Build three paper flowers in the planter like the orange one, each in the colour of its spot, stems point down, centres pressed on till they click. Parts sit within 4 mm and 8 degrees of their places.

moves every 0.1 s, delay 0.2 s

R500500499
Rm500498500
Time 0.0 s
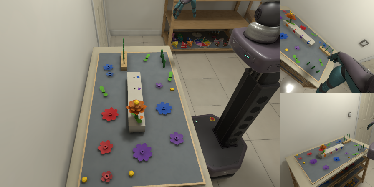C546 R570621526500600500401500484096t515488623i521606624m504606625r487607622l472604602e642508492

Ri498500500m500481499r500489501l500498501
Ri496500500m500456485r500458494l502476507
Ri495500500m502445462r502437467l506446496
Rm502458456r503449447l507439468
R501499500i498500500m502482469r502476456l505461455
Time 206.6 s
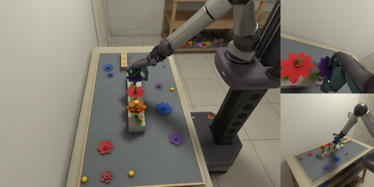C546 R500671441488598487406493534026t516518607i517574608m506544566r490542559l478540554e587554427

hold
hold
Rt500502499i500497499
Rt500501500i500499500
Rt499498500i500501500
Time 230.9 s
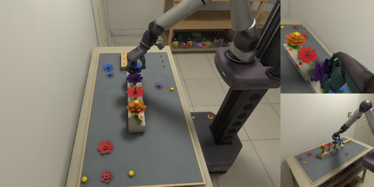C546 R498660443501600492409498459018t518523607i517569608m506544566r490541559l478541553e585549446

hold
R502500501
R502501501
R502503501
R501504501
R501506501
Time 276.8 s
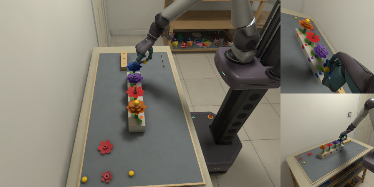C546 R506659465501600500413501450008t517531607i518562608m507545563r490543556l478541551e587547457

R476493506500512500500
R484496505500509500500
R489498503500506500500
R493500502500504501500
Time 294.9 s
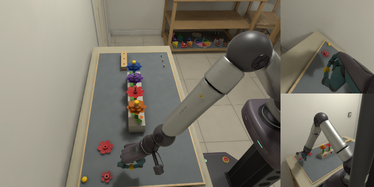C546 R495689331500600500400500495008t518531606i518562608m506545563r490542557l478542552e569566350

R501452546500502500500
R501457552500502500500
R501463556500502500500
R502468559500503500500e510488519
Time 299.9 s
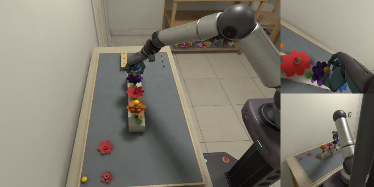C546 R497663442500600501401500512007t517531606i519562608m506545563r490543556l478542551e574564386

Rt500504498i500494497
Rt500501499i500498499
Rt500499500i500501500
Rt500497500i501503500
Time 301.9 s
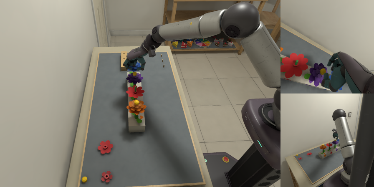C546 R496657442500600500401500512013t517527607i518567608m506543574r490541566l479539559e575562384

R501500500t500505500i500495500
R501501500
R501503499i500495500
R501504499i501495500
R501504499i501495500
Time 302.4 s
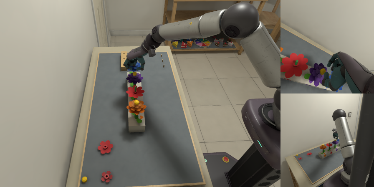C546 R496657443500600500401500512007t517531607i518563608m506543574r490541566l479539559e575563384

R501504500t501502500i501495500
R501504500t500503500i500495500
R501503500t500504500i500495500
R501502500i500495500
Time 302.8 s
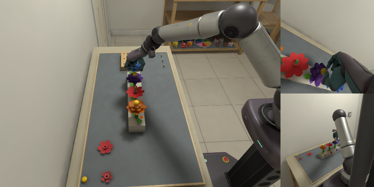C546 R496659443500600500401500512002t517533607i519557608m506543574r490541566l479539559e574563385

R501502500t500503500
R501503500t500503499
R501504500t500503499
R501504500t500504500
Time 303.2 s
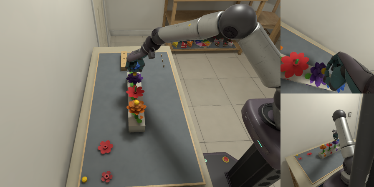C546 R496660443500600500401500512000t517537607i519552608m507543574r490541566l479539559e574564385

R502505500t500504500
R502507499t500504500
R502509499t501502499i501497499
R502510499t501504497i501494497m500500497r500500497l500501498
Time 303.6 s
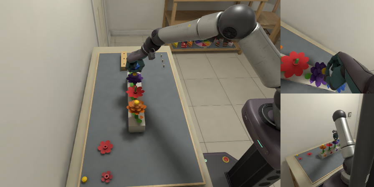C546 R496661443500600500401500512000t517540606i519552608m507543574r490541566l479539559e574564386

R502510500t501506496i501492496l501500497
R502510500500500499500m500500497r500500497l501500497
Rm500500497r500500497l501501498
Rm500500497r500500497l500500498
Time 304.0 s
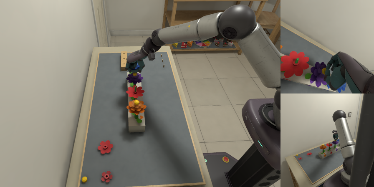C546 R496661443499600500401499512000t517540604i522550606m507543571r490541563l479539557e573565386

Ri498496499m500500497l500500498
Rm500500497r500500497l500500498
Rm500500497l500501498
Rm500500497r500501497l500501498
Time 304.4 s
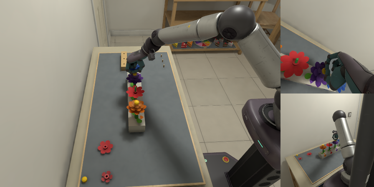C546 R496661443500600500401500512000t517540604i523549605m507543568r490540560l479539554e573565386

R503511499
R503513499i499495498m500501498l500501499
R503514499r499501499l500501499
R503515500
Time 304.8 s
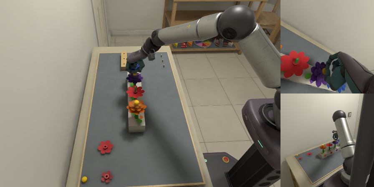C546 R496662443500600501401500512000t516540604i521549605m507543564r490541557l479540552e573565386

Rm500501499l500501499
Rr500501499
Ri501494499
hold
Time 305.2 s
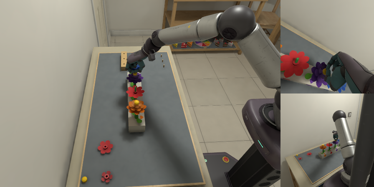C546 R496662443499600501401499512000t515540603i520550605m507545563r490542557l478542551e573565386

hold
hold
R502508498t502505499i499496499m500500501l500500501e501501504
R501503498t501496504i498503502m500499504r500499502l501499503
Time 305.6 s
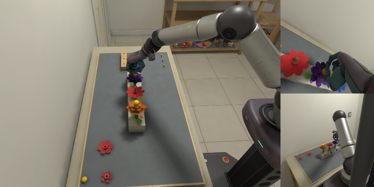C546 R496662443499600501401499512000t516540603i522549605m507545563r490543556l478542551e573565386

R501498498t500485504i497516504m500500507r500498506l501497505
R501493498t501480503i498525503m500499509r500498509l501498507
R501490498t500479502i497522501m500499508
R501486499t501485501r500500504l500500504
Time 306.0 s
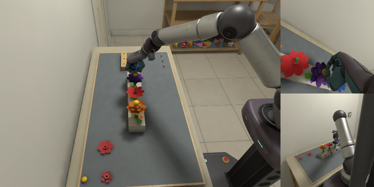C546 R496661443501600500401500512003t516534605i519558608m507545568r490541560l479540554e574564386

R500478496t500496500i498503500r500500502
R498471490500501501500i499500500
R493469476499502501500
R488473461498503502500t500502500
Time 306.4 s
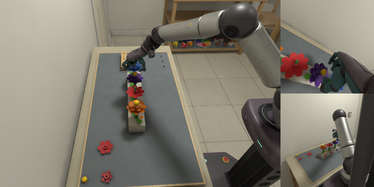C546 R496656442500600500401500512028t516517607i516575608m507543574r490540566l478539559e575561383

R483483448497503502500t500501500
R480493441497503502500e504490469
R479502438497504502500
R479509437497504503500
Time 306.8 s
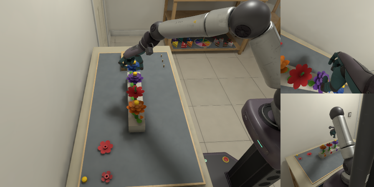C546 R491647427498600497401498515025t516519607i516575608m507543574r490540566l478539560e577557372

R480515438497504503500
R481519440497504503500
R481523441497504503500e492508477
R481526442497504503500
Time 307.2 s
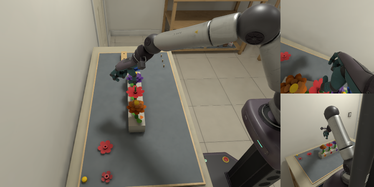C546 R483651405494600494402496520025t516519607i516575608m507543574r490540566l478539560e576557361

R482530444497504503500
R482533446497503503500
R483537448497503503500
R484540451498503503500
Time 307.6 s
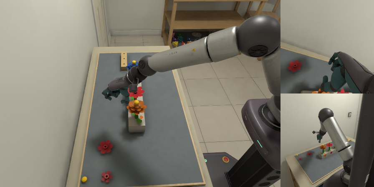C546 R476659386491599491403494525025t516519607i516575608m507543574r490540566l478539560e574560355

R485545455498503503500e480526496
R487549460498503502500e478528510
R490550469e477529529
R493548477499502502500e478530540
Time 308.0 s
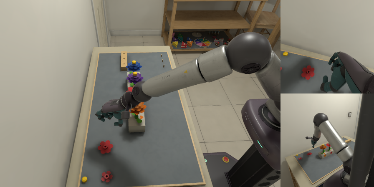C546 R469676366487598488405491529025t516519607i516575608m507543574r490540566l478539560e565570350

R496541486e482529540
R497531492e486526531
R498520497499500501500e491519519
R500512499
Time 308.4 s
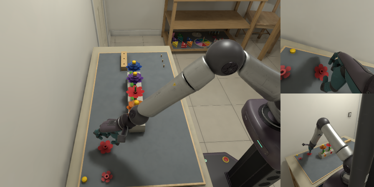C546 R467692358486598488406490531025t516519607i516575608m507543574r490540566l478539560e560578361

R501505500
R501502501
hold
hold
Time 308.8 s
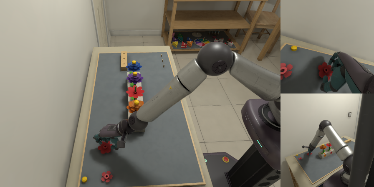C546 R466698357485598487406490532025t516519607i516575608m507543574r490540566l478539560e558583366

hold
R502505501
R503510501
R502513501499500500500
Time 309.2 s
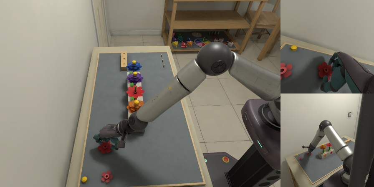C546 R466698357485598487406490531025t516519607i516575608m507543574r490540566l478539560e557583367

R502512501
R501509501
R501506501
R501503500
